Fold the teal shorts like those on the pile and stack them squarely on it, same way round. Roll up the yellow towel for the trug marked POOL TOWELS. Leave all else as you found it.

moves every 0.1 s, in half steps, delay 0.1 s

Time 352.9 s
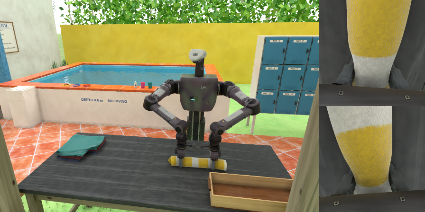C519 R538720571500600500485500401051e485617610 L592720564500600500515500599051e655616584

R500498503500500500497 L501498501500500500497
hold
R499500501500500500497 L500500503499500501497
L500500503
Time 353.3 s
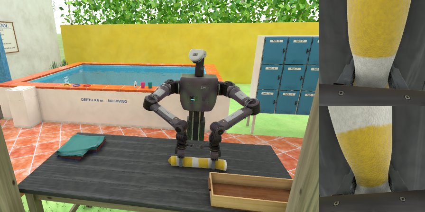C519 R538719571500600500485500401047e485617610 L593720564500600500515500599047e655616584

R500500503500500500497 L500500503500500500497
hold
R500500503500500500497 L501500501500500500497
hold
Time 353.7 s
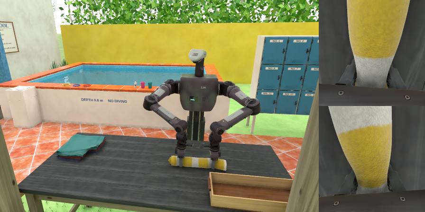C519 R538719571500600500485500401043e485617610 L592720564500600500516500599043e655616584

R500502503500500500497 L501500501500500500497
hold
R499502501500500500497 L500500503500500500497
Re507498496
